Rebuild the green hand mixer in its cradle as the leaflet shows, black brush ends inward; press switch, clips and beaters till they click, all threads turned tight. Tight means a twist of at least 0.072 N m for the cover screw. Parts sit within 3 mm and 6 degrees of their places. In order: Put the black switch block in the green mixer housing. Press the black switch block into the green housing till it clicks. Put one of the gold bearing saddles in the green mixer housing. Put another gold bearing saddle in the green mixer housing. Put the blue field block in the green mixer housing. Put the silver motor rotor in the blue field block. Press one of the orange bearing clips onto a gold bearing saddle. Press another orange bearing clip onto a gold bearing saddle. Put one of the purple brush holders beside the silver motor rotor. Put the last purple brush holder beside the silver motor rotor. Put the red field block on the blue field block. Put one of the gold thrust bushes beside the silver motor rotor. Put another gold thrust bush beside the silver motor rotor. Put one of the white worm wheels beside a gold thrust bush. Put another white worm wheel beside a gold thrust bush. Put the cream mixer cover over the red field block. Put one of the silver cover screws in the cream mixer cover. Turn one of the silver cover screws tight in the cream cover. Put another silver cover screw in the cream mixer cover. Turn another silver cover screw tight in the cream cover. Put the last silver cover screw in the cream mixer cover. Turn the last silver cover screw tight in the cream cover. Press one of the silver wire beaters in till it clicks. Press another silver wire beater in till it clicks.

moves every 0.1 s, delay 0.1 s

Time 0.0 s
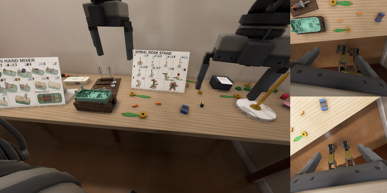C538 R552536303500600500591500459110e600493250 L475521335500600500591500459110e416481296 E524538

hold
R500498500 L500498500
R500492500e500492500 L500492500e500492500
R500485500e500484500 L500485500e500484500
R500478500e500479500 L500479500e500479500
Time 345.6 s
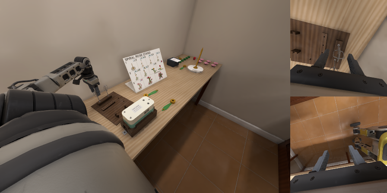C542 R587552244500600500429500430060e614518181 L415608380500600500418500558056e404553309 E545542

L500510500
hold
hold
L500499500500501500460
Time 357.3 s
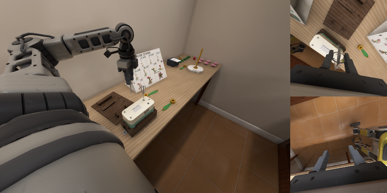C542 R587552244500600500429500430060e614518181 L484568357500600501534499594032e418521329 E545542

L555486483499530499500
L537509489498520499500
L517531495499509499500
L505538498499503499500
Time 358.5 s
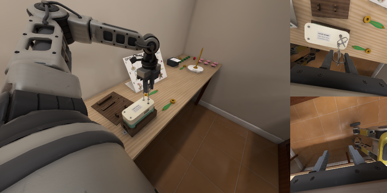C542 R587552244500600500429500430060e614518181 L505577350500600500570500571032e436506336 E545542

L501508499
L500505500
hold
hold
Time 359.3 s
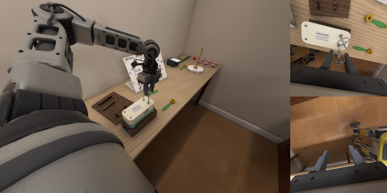C542 R587552244500600500429500430060e614518181 L506582349500600500570500571032e438507337 E545542

L499513500e500506502
L499516500e498507502
Le500507502
hold
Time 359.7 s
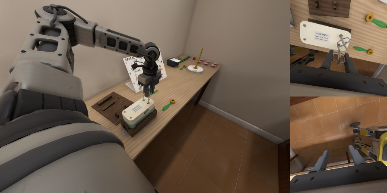C542 R587552244500600500429500430060e614518182 L506584350500600501570500571032e438508338 E545542

hold
hold
L498505501
L498500501500499500510
L499499500
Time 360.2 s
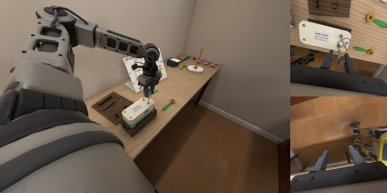C542 R587552244500600500429500430060e614518181 L506584349500600500570500571032e438509338 E545542

hold
hold
L500498501
L500487501
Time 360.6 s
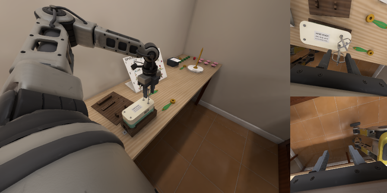C542 R587552244500600500429500430060e614518181 L506584349500600500569500572042e438508337 E545542

L500475500
L500467500
L501464498
L503460490
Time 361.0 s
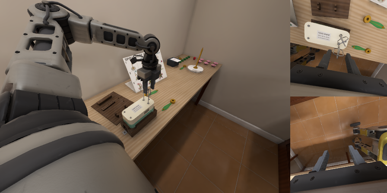C542 R587552244500600500429500430060e614518181 L506575349500600501569500572042e436506336 E545542

L506460480500501500517
L511469464e506485496
L516479452e513483497
L517484447
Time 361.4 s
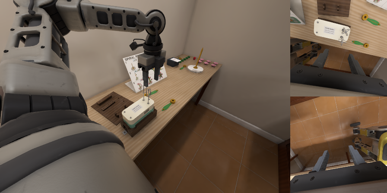C542 R587552244500600500429500430060e614518181 L508559340501600501570499571059e436500333 E545542

L516485449499501500500
L513488458
L510492469
L506496483
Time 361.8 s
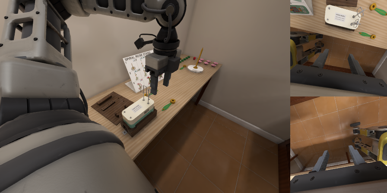C542 R587552244500600500429500430060e614518181 L515553320500600501571500571059e444490331 E545542

hold
hold
hold
hold
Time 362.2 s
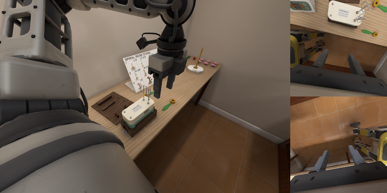C542 R587552244500600500429500430060e614518181 L516551315500600500571500571059e446488330 E545542

hold
hold
hold
hold
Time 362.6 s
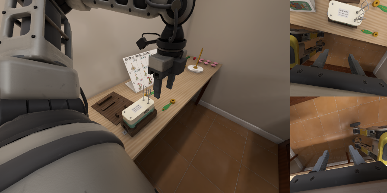C542 R587552244500600500429500430060e614518181 L516551315500600500571500571059e446488330 E545542

hold
hold
hold
hold
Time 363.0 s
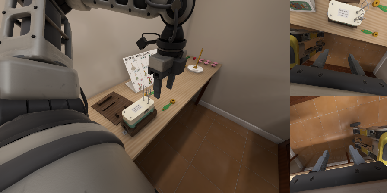C542 R587552244500600500429500430060e614518181 L516551315500600500571500571059e446488330 E545542

done
